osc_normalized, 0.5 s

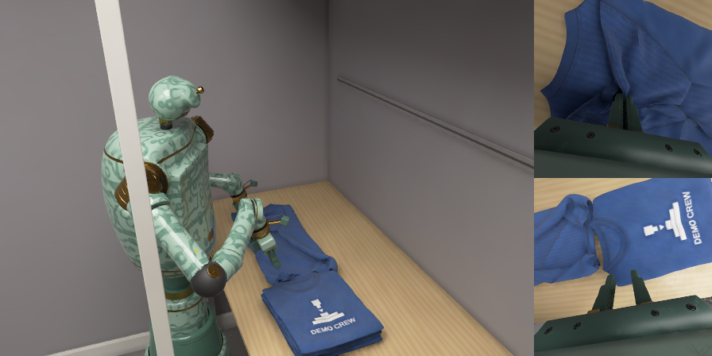R 374 -50 182, 29 17 -94, 50 -87 0, 28. L 171 490 32, 36 22 -91, 53 -85 1, 4. Base. Camera 653 -1358 1072, -20 89 -41, 98 20 -4

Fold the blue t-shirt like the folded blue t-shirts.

[0.009, 0.019, -0.010, 0.004, -0.006, 0.007, 0.49, -0.003, -0.003, 0.030, -0.005, 0.006, 0.001, 0.55, 0.000, 0.000, 0.000]
